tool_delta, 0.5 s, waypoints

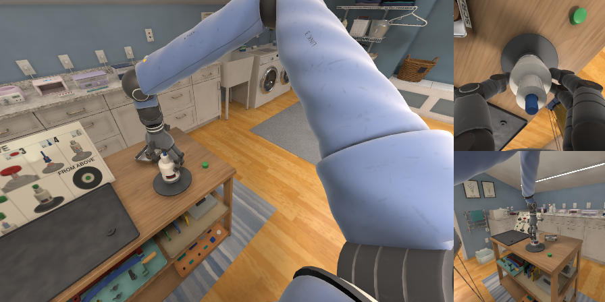R -260 533 542, 1 100 1, 97 -1 -26, 66, tips 0 -44 176, 15 45 178, -15 44 178. Camera 1430, 0 65 76, 100 0 0

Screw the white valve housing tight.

R501501502498499615485t500532491i500473495m500474495
